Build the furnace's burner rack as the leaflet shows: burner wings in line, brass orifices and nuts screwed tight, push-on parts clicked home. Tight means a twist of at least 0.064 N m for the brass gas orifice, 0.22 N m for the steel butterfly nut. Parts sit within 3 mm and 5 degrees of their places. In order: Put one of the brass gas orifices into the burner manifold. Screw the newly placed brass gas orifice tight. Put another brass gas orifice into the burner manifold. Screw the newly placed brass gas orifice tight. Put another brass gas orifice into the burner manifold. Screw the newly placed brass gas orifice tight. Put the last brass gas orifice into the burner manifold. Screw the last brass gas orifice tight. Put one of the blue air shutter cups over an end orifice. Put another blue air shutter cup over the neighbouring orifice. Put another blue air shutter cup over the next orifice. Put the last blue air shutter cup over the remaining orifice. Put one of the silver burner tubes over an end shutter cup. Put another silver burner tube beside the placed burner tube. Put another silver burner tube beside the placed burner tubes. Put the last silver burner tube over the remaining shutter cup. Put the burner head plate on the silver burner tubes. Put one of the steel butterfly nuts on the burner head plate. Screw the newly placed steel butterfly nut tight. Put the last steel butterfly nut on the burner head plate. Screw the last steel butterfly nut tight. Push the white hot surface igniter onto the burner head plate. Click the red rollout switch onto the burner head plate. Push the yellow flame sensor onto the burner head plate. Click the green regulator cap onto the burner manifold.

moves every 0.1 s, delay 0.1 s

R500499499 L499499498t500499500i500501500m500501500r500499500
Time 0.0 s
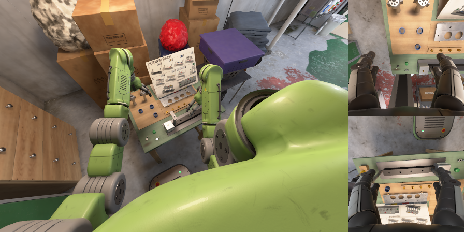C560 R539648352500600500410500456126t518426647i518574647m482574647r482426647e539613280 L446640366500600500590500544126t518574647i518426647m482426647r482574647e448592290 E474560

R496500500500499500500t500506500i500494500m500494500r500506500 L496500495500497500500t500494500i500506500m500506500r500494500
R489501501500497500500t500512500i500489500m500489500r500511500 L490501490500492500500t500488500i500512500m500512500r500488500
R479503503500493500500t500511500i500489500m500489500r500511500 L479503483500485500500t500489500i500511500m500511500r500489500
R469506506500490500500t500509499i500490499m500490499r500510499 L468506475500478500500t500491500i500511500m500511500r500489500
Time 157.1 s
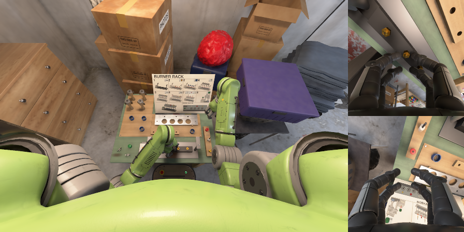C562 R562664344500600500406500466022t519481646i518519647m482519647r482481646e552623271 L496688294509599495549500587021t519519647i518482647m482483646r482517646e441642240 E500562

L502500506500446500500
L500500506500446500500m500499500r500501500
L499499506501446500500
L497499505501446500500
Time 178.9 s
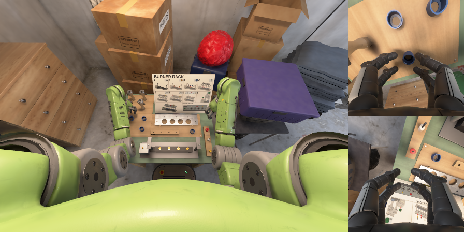C562 R562664344500600500406500466022t519481646i518519647m482519647r482481646e552624271 L419690357501600500469500405036t519526647i518474646m482474647r482525647e441638284 E500562

L498499499
L500499499500499500500
hold
hold
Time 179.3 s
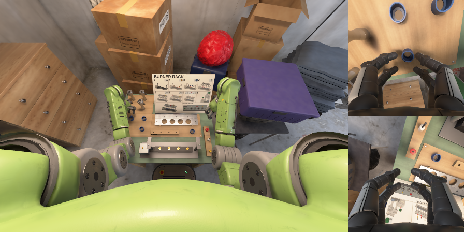C562 R562664344500600500406500466022t519481646i518519647m482519647r482481646e552624271 L418690357500600500473500404036t519526647i518474646m482474647r482525647e440638284 E500562

hold
hold
hold
hold
L501499499
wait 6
L501506497
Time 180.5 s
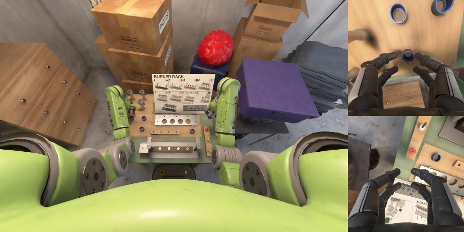C562 R562664344500600500406500466022t519481646i518519647m482519647r482481646e552624271 L418690357500600500473500404036t519526647i518474646m482474647r482525647e441638284 E500562

L502512494
L502514495
L501513497
L500510498
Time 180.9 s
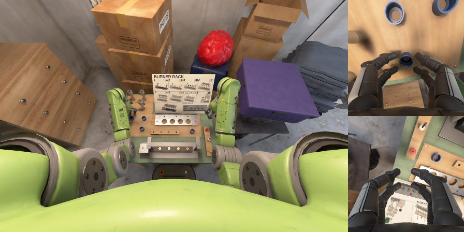C562 R562664344500600500406500466022t519481646i518519647m482519647r482481646e552624271 L419696356500600500473500404036t519526647i518474646m482474647r482525647e441639282 E500562

L500506499
hold
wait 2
Lt500494500i500505500m500506500r500494500
Lt500488500i500511500m500511500r500489500
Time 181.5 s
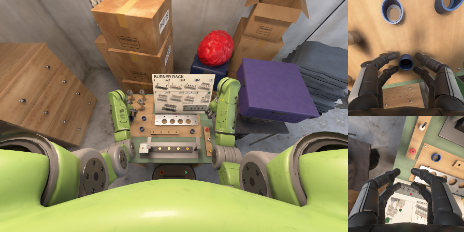C562 R562664344500600500406500466022t519481646i518519647m482519647r482481646e552624271 L419698356500600500473500404036t519526647i518474646m482474647r482525647e441639282 E500562

Lt500488500i500512500m500512500r500488500
Lt500494500i500511500m500506500r500494500
Lt500496500i500505500m500506500r500494500
Lt500497499i500502499m500504499r500496499
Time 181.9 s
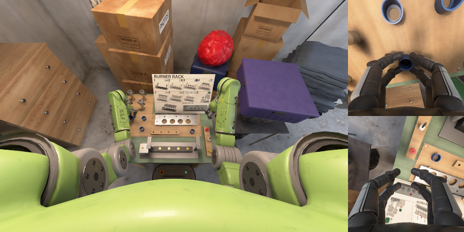C562 R562664344500600500406500466022t519481646i518519647m482519647r482481646e552624271 L419698356500600500473500404012t519514647i518486647m482485647r482515647e441639282 E500562

Lt500493497i500507496m500510496r500490496
Lt500490495i500513494m500514493r500486493
L501495499t500494497i500509496m500510496r500490496
L501487498t499494498
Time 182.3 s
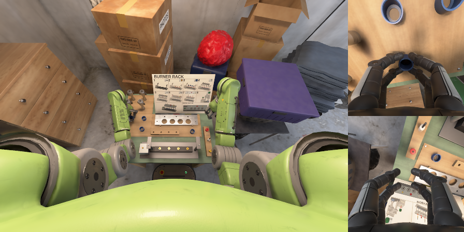C562 R562664344500600500406500466022t519481646i518519647m482519647r482481646e552624271 L419698356500600500473500404007t519511645i518488645m482489645r482511645e441639282 E500562

L505476496i500508497
L513465491
L523461486t499493497i500509497m500511496r500490496
L532464481t499492496i500511496m500512495r500489495
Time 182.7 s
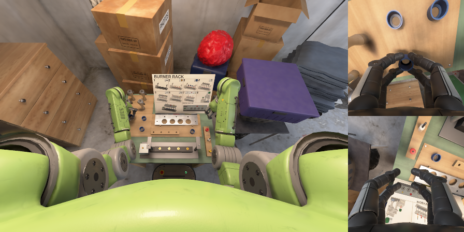C562 R562664344500600500406500466022t519481646i518519647m482519647r482481646e552624271 L423686353500600501473501404007t519511646i518488645m482488646r482511646e443640279 E500562

L535472480t499491496i500513495m500514494r500487494
L534479481
L532484481
L533485478
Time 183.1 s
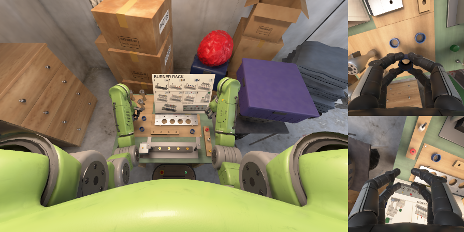C562 R562664344500600500406500466022t519481646i518519647m482519647r482481646e552624271 L437674345500600501473501404006t519510646i518489645m482489646r482511645e448640272 E500562

L536482473
L537480468
L536481465
L534481463
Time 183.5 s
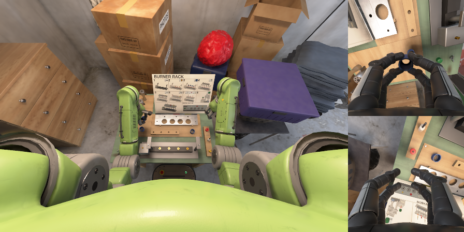C562 R562664344500600500406500466022t519481646i518519647m482519647r482481646e552624271 L453666333500600501473501404006t519510646i518489645m482489646r482511645e451631259 E500562

L531481462
L529482459
L527484457
L525493456e487488468
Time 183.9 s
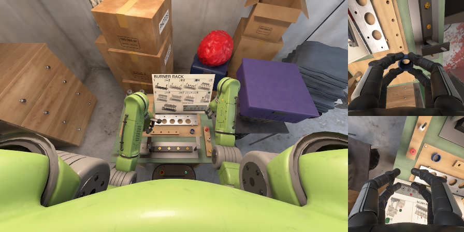C562 R562664344500600500406500466022t519481646i518519647m482519647r482481646e552624271 L466658316500600501473501404006t519510646i518489645m482489646r482511645e449623244 E500562

L524507457e483500471
L519524464
L514539474
L509546484
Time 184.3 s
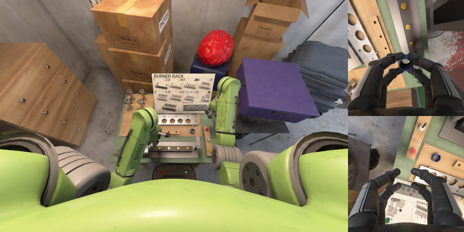C562 R562663345500600500406500466022t519481646i518519647m482519647r482481646e552623272 L475663300500600501473501404006t519510646i518489645m482489646r482511645e442628235 E500562

L504547491
L502537496e495510492
L501526498
L500516498
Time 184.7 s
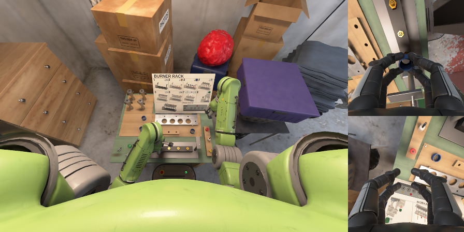C562 R562664344500600500406500466022t519481646i518519647m482519647r482481646e552624271 L477682297500600500473500404006t519510646i518489645m482489646r482511645e439635231 E500562

L500509498
Lt499494497i501509496m501510495r501491496
Lt499495498i501508497m501509496r501492497
L499500500i501508497m501509496r501492497
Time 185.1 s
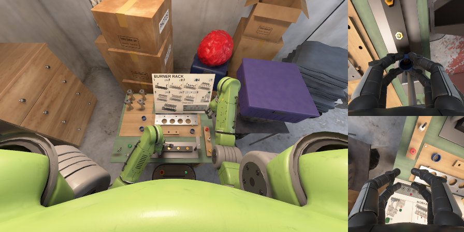C562 R562664344500600500406500466022t519481646i518519647m482519647r482481646e552624272 L477685297500600500473500404006t519511646i518488645m482489646r482511646e439636231 E500562

Li501507497m501508497r501492497
L500500499i501507497r501492496
hold
hold
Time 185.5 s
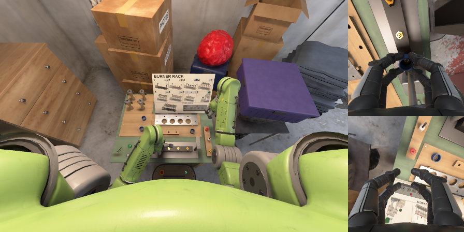C562 R562664344500600500406500466022t519481646i518519647m482519647r482481646e552624272 L477685297500600500473500404007t519511646i518488645m482489646r482511645e439636231 E500562

hold
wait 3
L499501499
L499503499
L500504499i501508497m501508496r501492497
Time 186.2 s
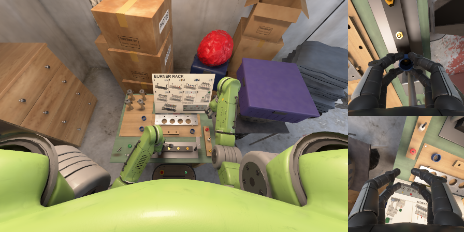C562 R562664344500600500406500466022t519481646i518519647m482519647r482481646e552624272 L477686297500600500473500404007t519511646i518488645m482489646r482511645e439636231 E500562

L500504499
L500503499
L500503500
L500503499
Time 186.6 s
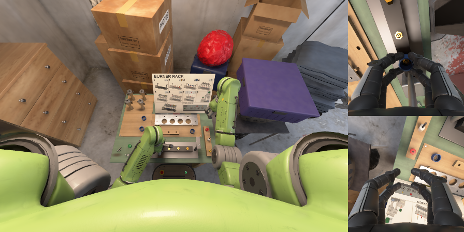C562 R562664344500600500406500466022t519481646i518519647m482519647r482481646e552624272 L477688297500600500473500404007t519511646i518488645m482489645r482511645e439636231 E500562

L499503499t499494497i501508497m501508497r501492497
L500502499
L500502499
hold
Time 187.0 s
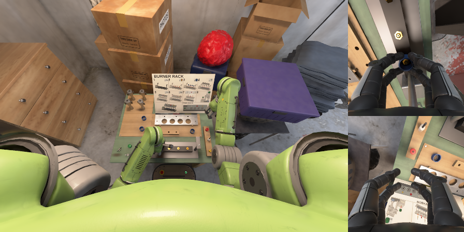C562 R562664344500600500406500466022t519481646i518519647m482519647r482481646e552624272 L477689297500600500473500404007t519511646i518488645m482489645r482511645e439637231 E500562

Li501508497m501509497r501492498
L500500499i501508497m501509497r501492498
Li501508497m501509497r501492497
Li501508497m501509497r501492497
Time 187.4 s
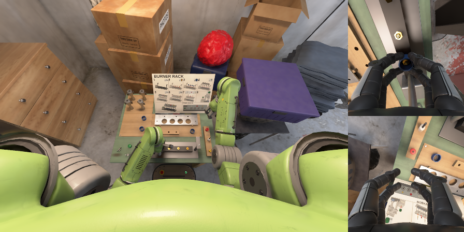C562 R562664344500600500406500466022t519481646i518519647m482519647r482481646e552624272 L477689297500600500473500404007t519511645i518488646m482488646r482511646e439637230 E500562

Li501508497m501509497r501492497
Li501508497m501509497r501492497
Lt499496498i501506498m501507497r501494498
Lt500498499i500502499m500502499r500498499
Lt500501500i500499500m500499500r500501500
Lt500501500i500499500m500499500r500501500
Lt500502500i500498500m500498500r500502500
Lt500503500i500498500m500498500r500502500
Lt500506500i500494500m500494500r500506500
Lt499513500i500487500m500487500r500514500
Li500487500m500488500
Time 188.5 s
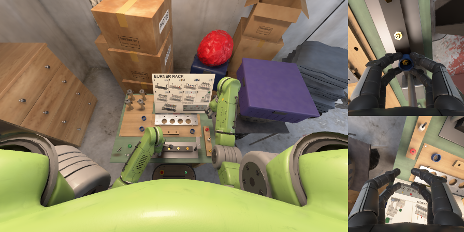C562 R562664344500600500406500466022t519481646i518519647m482519647r482481646e552624272 L477689297500600500473500404019t519517646i518483646m482483646r482517646e439637230 E500562

Lt499506501i500493501m500493501r500507501
hold
hold
L500498499i500501500
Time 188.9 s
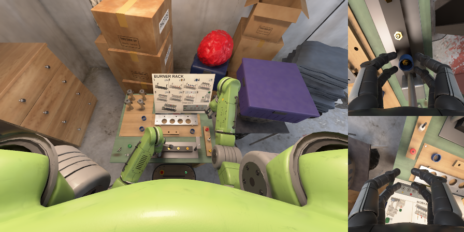C562 R562664344500600500406500466022t519481646i518519647m482519647r482481646e552624272 L477689297500600500473500404037t518526647i518473647m482474647r482526647e439637230 E500562

L500491499
L500482499
L499469500
L499457502
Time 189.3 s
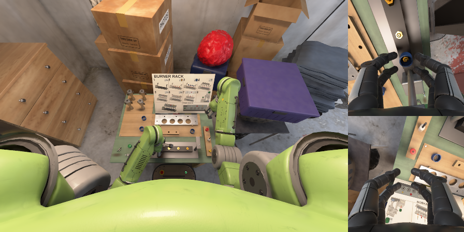C562 R562664344500600500406500466022t519481646i518519647m482519647r482481646e552624272 L477681297500600500473500404036t518526647i518474647m482474647r482526647e439635231 E500562

L498452505
L497451509
L493457519
L489467530
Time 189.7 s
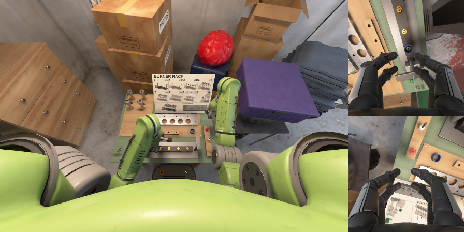C562 R562664345500600500406500466022t519481646i518519647m482519647r482481646e552624272 L475661302501600500473501404036t518525647i518474647m482474647r482526647e444626237 E500562

L484488538e516484524
L480506541e513495525
L474515540e510504525
L468519536e507508523
